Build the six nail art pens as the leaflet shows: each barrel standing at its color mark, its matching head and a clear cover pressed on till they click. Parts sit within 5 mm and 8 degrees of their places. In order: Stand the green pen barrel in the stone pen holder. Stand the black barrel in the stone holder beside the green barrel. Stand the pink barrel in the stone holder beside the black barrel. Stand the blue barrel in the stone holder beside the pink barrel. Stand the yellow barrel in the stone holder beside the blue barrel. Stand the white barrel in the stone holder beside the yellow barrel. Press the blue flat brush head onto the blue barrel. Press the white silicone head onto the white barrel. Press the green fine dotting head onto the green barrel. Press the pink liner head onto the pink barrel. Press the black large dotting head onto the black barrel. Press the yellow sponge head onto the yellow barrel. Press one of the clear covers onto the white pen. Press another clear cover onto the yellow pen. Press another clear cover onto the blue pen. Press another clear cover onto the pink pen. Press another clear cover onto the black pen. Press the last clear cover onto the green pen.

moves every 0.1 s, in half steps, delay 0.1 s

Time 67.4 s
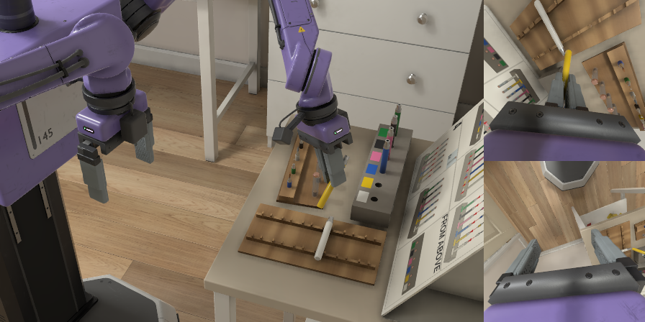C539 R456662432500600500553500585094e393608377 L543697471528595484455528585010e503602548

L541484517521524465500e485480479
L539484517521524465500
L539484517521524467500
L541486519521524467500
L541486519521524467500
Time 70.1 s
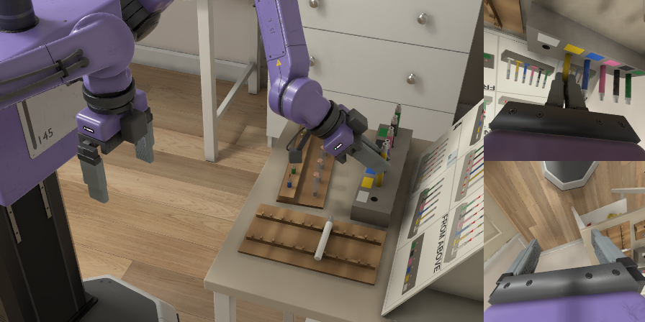C539 R456661432500600500553500585094e393608377 L565698481576564493509500600010e502600536

L500526500
L500518500
L500508500500500500511
hold
hold
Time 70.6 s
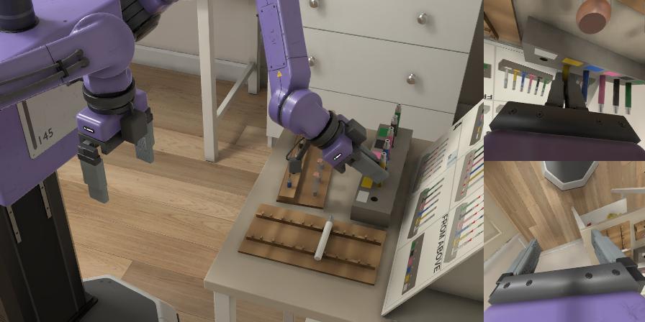C539 R456661432500600500553500585094e393608377 L565702481576564493509500600012e503603535

hold
L496498502
L482484503
L466472503498498502503
L460474499492492510500
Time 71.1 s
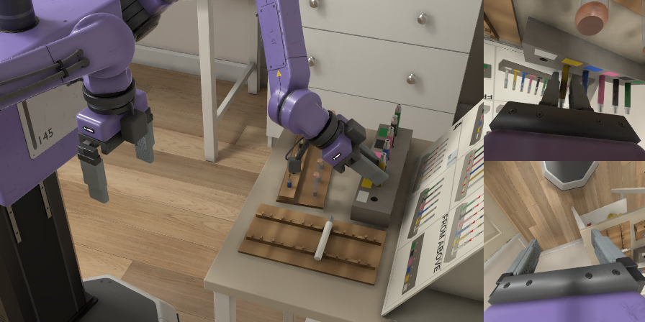C539 R456662432500600500553500585094e393608377 L564702481576564493509500600021e503602535

L464488493485484522500
L472502487481478529500
L477506483481476533500
L477508479479476533500
L475506477479476535500
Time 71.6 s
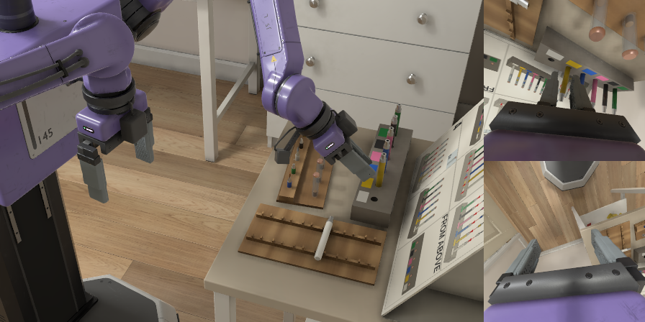C539 R456662432500600500553500585094e393608377 L557699479565576494495512599024e500598538

L477506477479476535500
L479506477479476535500e515518523
L479508477479476533500e519522523
L479508477477476533500
L479508477479476533500
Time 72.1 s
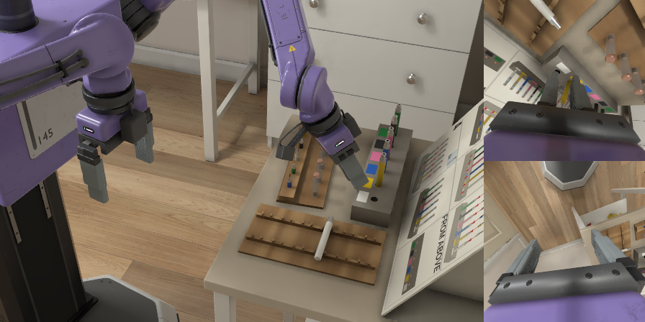C539 R456661432500600500553500585094e393608377 L552701474545589491473523593024e503602542

L479506475479476533500
L481506473479476533500
L481506475479476533500
L479506475479476533500
L479504475479476533500
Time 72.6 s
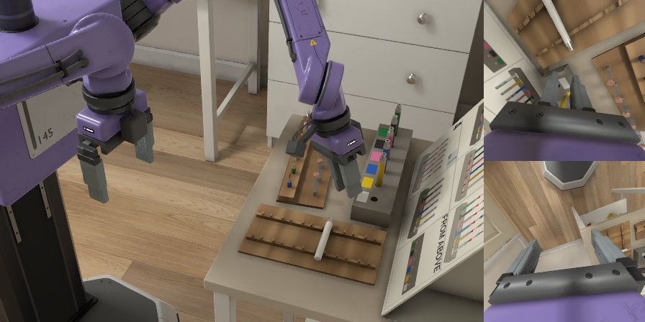C539 R456662432500600500553500585094e393608377 L548702469526595484452528583024e506606544

L479504473477476533500e519536521
L481504473477476533500e521540523
L481506473477476533500
L481504473479476533500
L481504473479476533500
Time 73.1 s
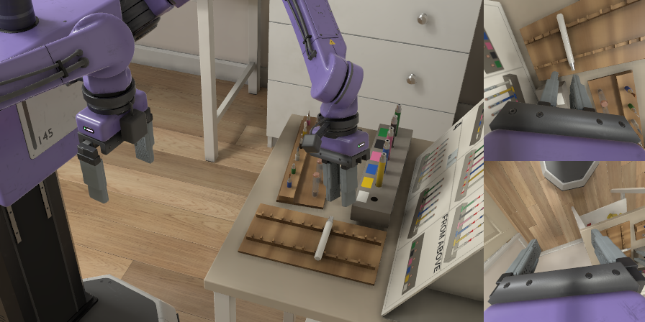C539 R456661432500600500553500585094e393608377 L543703463506595471432525568024e510613548

L481502471479476533500
L483504471477476533500
L485504471477476533500
L483504473479476533500
L483504473479476533500
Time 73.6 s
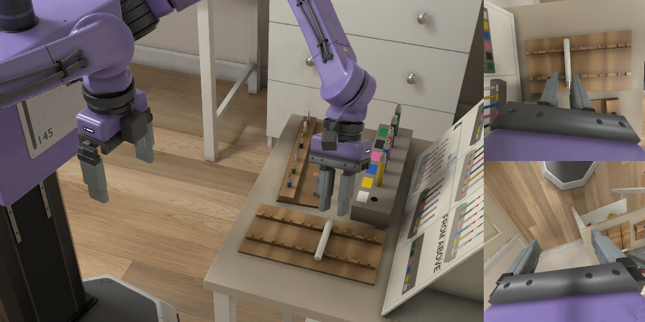C539 R456661432500600500553500585094e393608377 L539704457490589456415516551024e513620551

L483504473479476533500
L485506475479478531500
L491504484485484522500e507536516
Le504522512
L498500498
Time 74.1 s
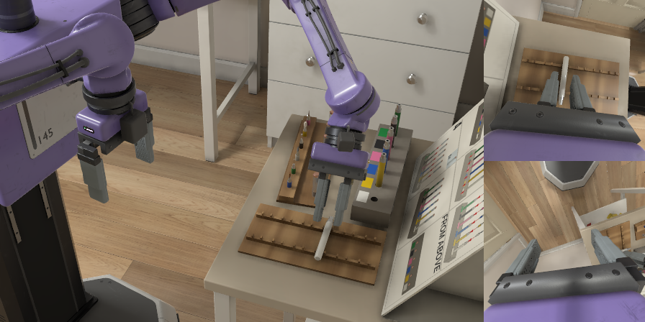C539 R456662432500600500553500585094e393608377 L536705452479578441406501535024e515628554

L498498498498500500500
hold
L500500500
L500504500
L500526500
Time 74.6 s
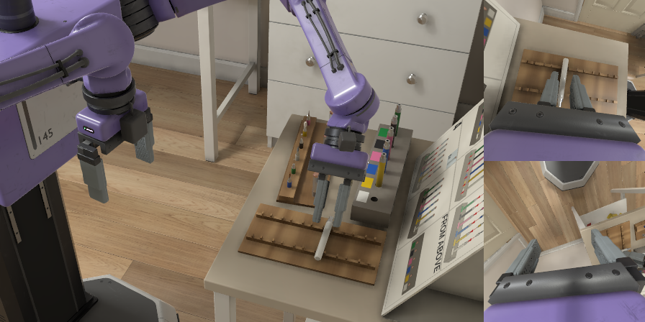C539 R456661432500600500553500585094e393608377 L536705451479577439406500533024e515629555

L500548500
L500552500
L500540500
L500520500
hold
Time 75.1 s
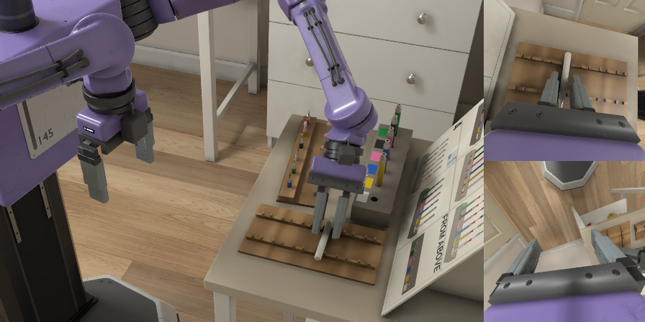C539 R456662432500600500553500585094e393608377 L536713451478576439406500534024e516633553

hold
L500500500500498500475
hold
hold
hold
